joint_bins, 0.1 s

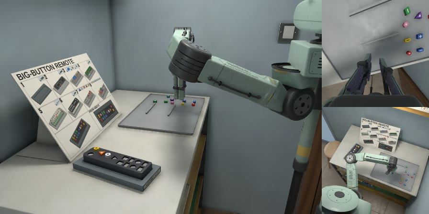R joints -32 111 77 111 -114 -95 -63, 604 -202 95, 0 1 -100, -34 -94 -1, 21. Torso joints 598. Camera 444 846 419, 22 -92 -34, -97 -23 0

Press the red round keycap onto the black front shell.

142 125 128 123 131 123 114 46 127
